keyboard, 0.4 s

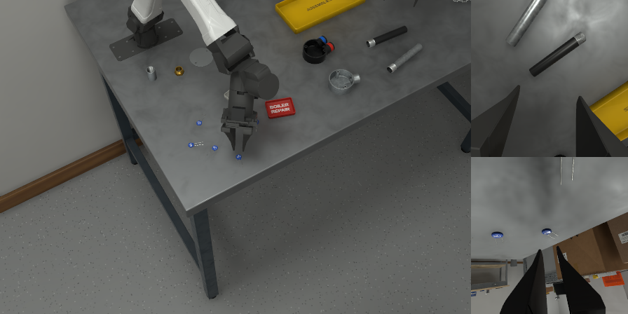R -12 1193 732, -9 74 -66, 99 0 -14, 20. L 411 1123 1136, -2 99 -16, -93 4 36, 75. Camera 1232, -1 86 51, 100 2 0

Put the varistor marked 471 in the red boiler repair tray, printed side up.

R> f13 s3 z6
